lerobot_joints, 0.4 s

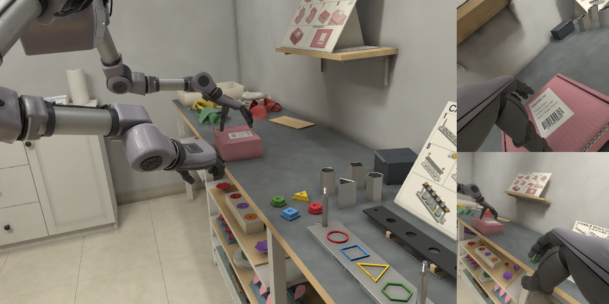R joints -48 49 131 74 -18 -21, 271 -244 972, 13 51 -85, 87 35 34, 36, tips 15 21 125, 23 72 125, 5 72 125, -13 73 122, -34 73 109. L joints 0 34 82 -131 44 157, 494 358 903, 8 -1 -100, -98 19 -8, 96, tips 15 12 123, 26 -105 124, 5 -106 125, -16 -106 121, -40 -102 103. Torso joints 598. Base. Camera 191 -1097 1318, 17 93 -33, 98 -20 -8
{"right_j1.pos": -48.2, "right_j2.pos": 48.6, "right_j3.pos": 131.1, "right_j4.pos": 73.8, "right_j5.pos": -17.7, "right_j6.pos": -20.7, "right_grip.pos": 38, "right_thumb_x.pos": 14.9, "right_thumb_y.pos": 20.9, "right_thumb_z.pos": 124.6, "right_index_x.pos": 22.8, "right_index_y.pos": 72.2, "right_index_z.pos": 125.2, "right_middle_x.pos": 5.0, "right_middle_y.pos": 72.4, "right_middle_z.pos": 125.3, "right_ring_x.pos": -13.1, "right_ring_y.pos": 72.8, "right_ring_z.pos": 121.7, "right_little_x.pos": -33.6, "right_little_y.pos": 73.2, "right_little_z.pos": 109.4, "left_j1.pos": 0.3, "left_j2.pos": 33.7, "left_j3.pos": 81.7, "left_j4.pos": -131.2, "left_j5.pos": 43.9, "left_j6.pos": 157.3, "left_grip.pos": 100, "left_thumb_x.pos": 14.6, "left_thumb_y.pos": 11.9, "left_thumb_z.pos": 123.0, "left_index_x.pos": 25.9, "left_index_y.pos": -105.5, "left_index_z.pos": 124.3, "left_middle_x.pos": 5.0, "left_middle_y.pos": -106.0, "left_middle_z.pos": 125.3, "left_ring_x.pos": -16.1, "left_ring_y.pos": -106.4, "left_ring_z.pos": 121.3, "left_little_x.pos": -39.8, "left_little_y.pos": -102.3, "left_little_z.pos": 103.0, "t1.pos": 598.3, "forward.pos": 0.0, "left.pos": 0.0, "turn_left.pos": 0.0}

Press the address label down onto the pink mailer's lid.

{"right_j1.pos": -48.3, "right_j2.pos": 48.6, "right_j3.pos": 131.1, "right_j4.pos": 73.8, "right_j5.pos": -17.7, "right_j6.pos": -20.8, "right_grip.pos": 37, "right_thumb_x.pos": 14.8, "right_thumb_y.pos": 21.5, "right_thumb_z.pos": 124.4, "right_index_x.pos": 23.2, "right_index_y.pos": 72.2, "right_index_z.pos": 125.2, "right_middle_x.pos": 5.0, "right_middle_y.pos": 72.8, "right_middle_z.pos": 124.8, "right_ring_x.pos": -13.0, "right_ring_y.pos": 72.8, "right_ring_z.pos": 121.7, "right_little_x.pos": -33.1, "right_little_y.pos": 72.8, "right_little_z.pos": 109.4, "left_j1.pos": 3.7, "left_j2.pos": 32.7, "left_j3.pos": 79.9, "left_j4.pos": -135.9, "left_j5.pos": 49.2, "left_j6.pos": 161.4, "left_grip.pos": 100, "left_thumb_x.pos": 14.8, "left_thumb_y.pos": 11.3, "left_thumb_z.pos": 123.4, "left_index_x.pos": 25.8, "left_index_y.pos": -105.4, "left_index_z.pos": 124.3, "left_middle_x.pos": 5.0, "left_middle_y.pos": -106.2, "left_middle_z.pos": 125.3, "left_ring_x.pos": -16.0, "left_ring_y.pos": -105.7, "left_ring_z.pos": 122.1, "left_little_x.pos": -39.5, "left_little_y.pos": -101.7, "left_little_z.pos": 104.1, "t1.pos": 598.3, "forward.pos": 0.0, "left.pos": -0.1, "turn_left.pos": 0.0}
